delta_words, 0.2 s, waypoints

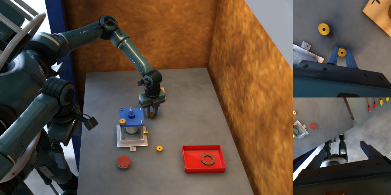R -205 739 627, 0 100 0, -17 0 -98, 110. L 39 1092 1135, -1 100 0, 91 1 42, 23. Base. Camera 1105, 1 66 75, 100 -2 0

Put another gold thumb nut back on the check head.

L up 13 ccw 5 close 23 B500500500
